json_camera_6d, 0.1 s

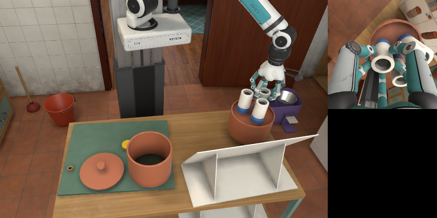R 419 -69 1121, -2 74 68, -100 1 -4, 53, tips 0 -33 146, 33 -10 146, 20 29 146, -21 29 147, -32 -10 146. Base. Camera 922, 1 -74 -67
{"arm": {"position": [0.419, -0.069, 1.121], "rotation": [0.035, 0.678, -0.735, -0.999, 0.008, -0.041], "gripper": 0.053, "thumb": [0.000, -0.033, 0.146], "index": [0.033, -0.010, 0.146], "middle": [0.020, 0.029, 0.146], "ring": [-0.021, 0.029, 0.147], "little": [-0.032, -0.010, 0.146]}, "base": [0.000, 0.000, 0.000]}

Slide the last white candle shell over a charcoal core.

{"arm": {"position": [0.419, -0.070, 1.120], "rotation": [0.035, 0.677, -0.735, -0.999, 0.008, -0.040], "gripper": 0.059, "thumb": [0.000, -0.037, 0.147], "index": [0.036, -0.012, 0.147], "middle": [0.022, 0.031, 0.146], "ring": [-0.022, 0.031, 0.146], "little": [-0.036, -0.011, 0.146]}, "base": [0.000, 0.000, 0.000]}
